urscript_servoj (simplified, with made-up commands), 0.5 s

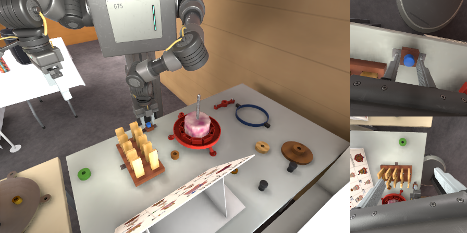R joints 135 36 -127 119 -67 27 -135, 460 -280 380, 0 0 -100, -84 -54 0, 110. L joints 79 -13 -120 104 -65 -17 -140, 315 -30 41, 0 0 -100, -26 97 0, 38. Torso joints 786. Base. Camera 1011 -44 669, -74 16 -65, 24 97 -3
right: servoj([2.3605, 0.6327, -2.2099, 2.0806, -1.1628, 0.4756, -2.3646])
right: rq_move(0)
left: servoj([1.3802, -0.2197, -2.1022, 1.8102, -1.1350, -0.2969, -2.4362])
left: rq_move(168)
set_torso([0.786])
set_base([0.000, 0.000, 0.0000])

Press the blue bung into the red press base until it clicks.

left: servoj([1.3510, -0.2088, -2.0894, 1.7909, -1.1534, -0.3133, -2.4607])
left: rq_move(255)
